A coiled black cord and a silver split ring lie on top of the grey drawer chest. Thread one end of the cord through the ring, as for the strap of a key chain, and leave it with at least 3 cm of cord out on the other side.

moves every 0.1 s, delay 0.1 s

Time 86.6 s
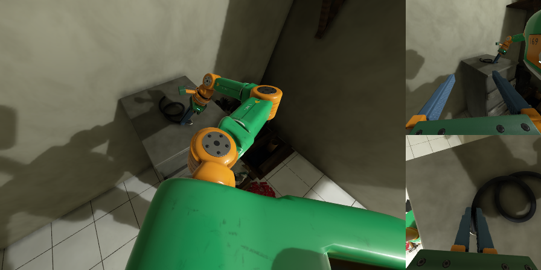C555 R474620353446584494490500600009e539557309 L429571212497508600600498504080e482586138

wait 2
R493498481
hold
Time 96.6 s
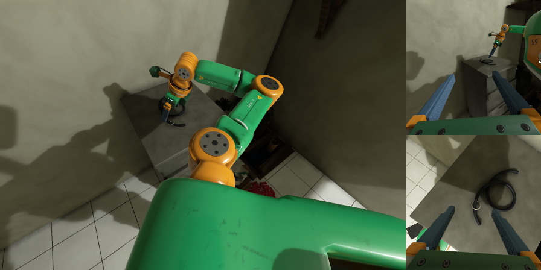C555 R465600348463591521543497590080e538552311 L429570212496508600600499504080e482587138

hold
hold
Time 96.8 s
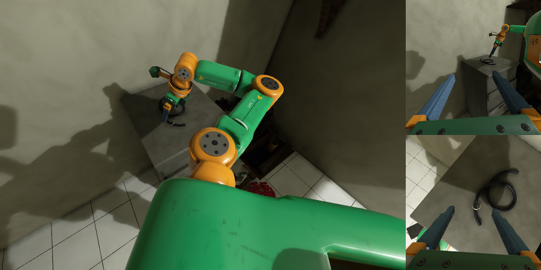C555 R465600348463591521543497590080e538552312 L429571212496508600600498504080e482586138

hold
hold
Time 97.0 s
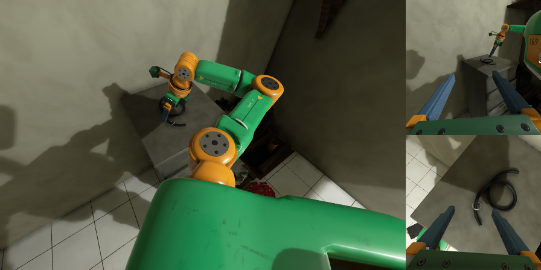C555 R465600348463591521543497590080e538552312 L430571212496508600600498504080e483586139

hold
hold
hold
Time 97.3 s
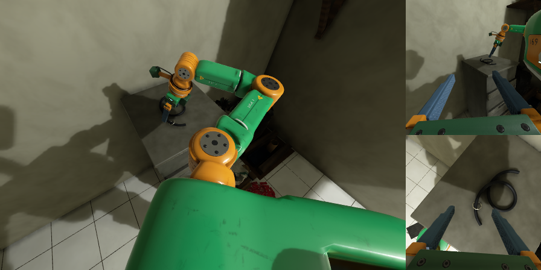C555 R465600348463591521542497591080e539552312 L430571212496508600600498504080e483586138

hold
R499499490500497500500
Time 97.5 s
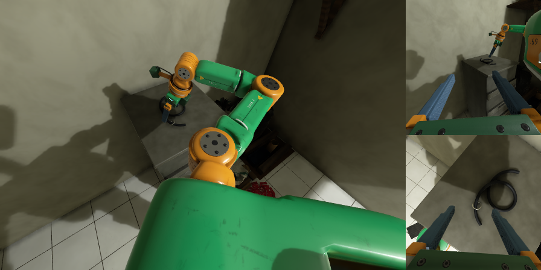C555 R465600348463591521542497590080e538552312 L430571212496508600600498504080e482586138

hold
hold
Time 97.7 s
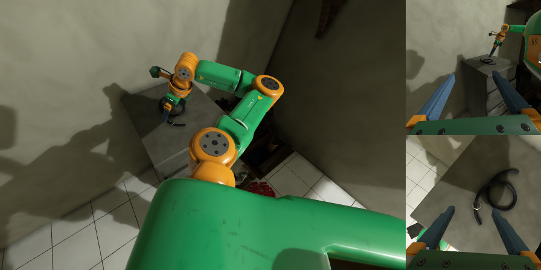C555 R465600348463591521542496591080e538552312 L429571212496508600600498504080e482586138

hold
hold
L501500495
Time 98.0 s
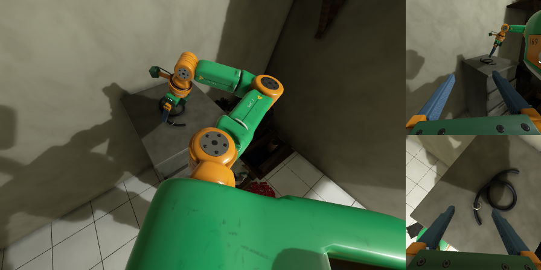C555 R465600348464591521542496591080e538552312 L430571212496508600600498504080e482586138

hold
hold
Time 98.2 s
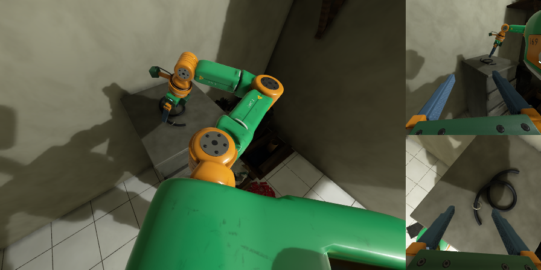C555 R465600348464591521542496591080e538552312 L430571212496508600600498504080e482586138

done
